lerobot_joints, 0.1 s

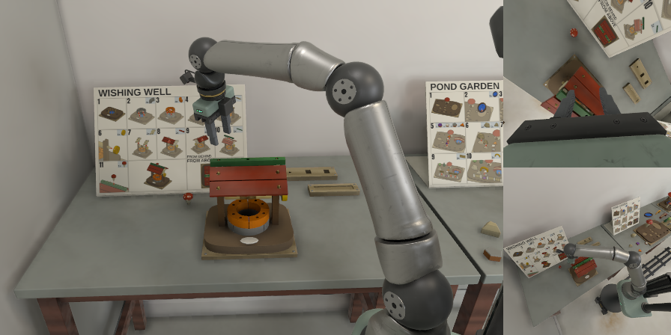R joints 36 27 29 69 -26 84 -1, 574 -224 1189, 1 -23 -97, -13 -97 22, 47. Torso joints 519. Camera 71 585 1611, 40 -78 -48, -89 -45 -1
{"j1.pos": 36.0, "j2.pos": 27.4, "j3.pos": 28.5, "j4.pos": 69.1, "j5.pos": -25.7, "j6.pos": 83.7, "j7.pos": -1.0, "grip.pos": 42, "t1.pos": 519.3}

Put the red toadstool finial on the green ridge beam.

{"j1.pos": 33.1, "j2.pos": 30.2, "j3.pos": 28.2, "j4.pos": 65.0, "j5.pos": -30.2, "j6.pos": 84.9, "j7.pos": 8.9, "grip.pos": 42, "t1.pos": 519.1}
